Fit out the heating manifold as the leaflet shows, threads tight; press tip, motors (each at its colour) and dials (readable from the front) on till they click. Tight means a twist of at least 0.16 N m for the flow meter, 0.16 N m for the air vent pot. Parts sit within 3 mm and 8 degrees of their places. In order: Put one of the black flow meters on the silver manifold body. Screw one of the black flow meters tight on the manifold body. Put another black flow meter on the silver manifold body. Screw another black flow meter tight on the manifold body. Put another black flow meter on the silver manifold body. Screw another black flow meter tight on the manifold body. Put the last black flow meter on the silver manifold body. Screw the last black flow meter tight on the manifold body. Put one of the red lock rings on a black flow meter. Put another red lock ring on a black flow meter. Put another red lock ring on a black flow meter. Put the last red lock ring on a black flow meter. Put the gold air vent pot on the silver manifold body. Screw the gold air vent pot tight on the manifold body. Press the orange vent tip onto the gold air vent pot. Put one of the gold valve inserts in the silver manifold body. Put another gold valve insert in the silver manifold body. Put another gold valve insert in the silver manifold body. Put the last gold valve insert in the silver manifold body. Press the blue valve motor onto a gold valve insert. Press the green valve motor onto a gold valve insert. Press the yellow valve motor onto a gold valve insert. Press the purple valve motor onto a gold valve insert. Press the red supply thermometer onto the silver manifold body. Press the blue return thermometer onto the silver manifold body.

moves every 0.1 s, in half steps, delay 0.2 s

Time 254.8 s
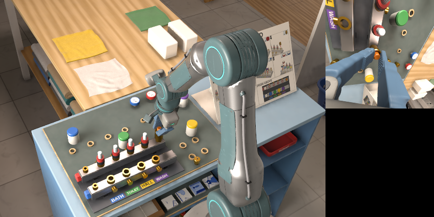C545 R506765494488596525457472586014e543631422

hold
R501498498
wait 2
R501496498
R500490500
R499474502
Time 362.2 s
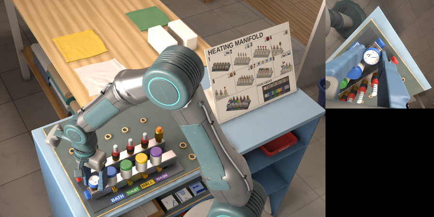C545 R453774440500600500408500540038e512639414

R504494500
R504492500500498500500
R504490498
R504492498
R504494498
hold
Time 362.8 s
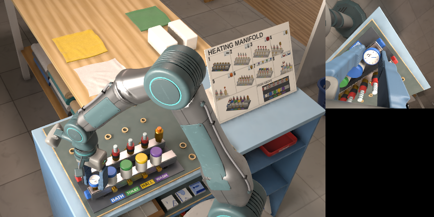C545 R454772440500600500408500539038e513638413

R502496499
hold
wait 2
R504500498496500500500
R504504498489500500500
R502506499489500500500
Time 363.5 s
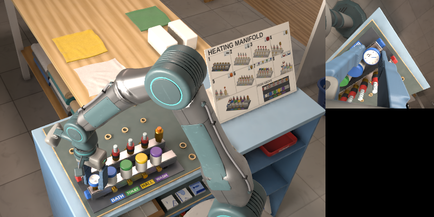C545 R454772440500600499408501539038e513639414

R500508500494500500500
R502506499
R504506498
R504510498
R504514498
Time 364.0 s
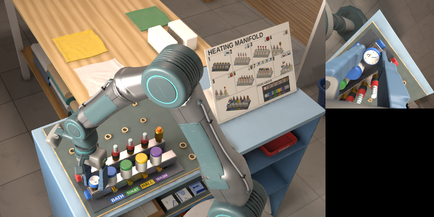C545 R453774440500600493408503539038e512640416

R504518498
R504522498
R504526498
R503498501500500500500
R501492502501500502500
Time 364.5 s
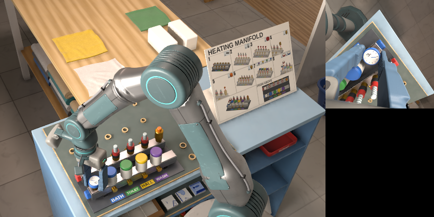C545 R453775439501600493408504540038e510641416

hold
hold
R504494498
hold
hold
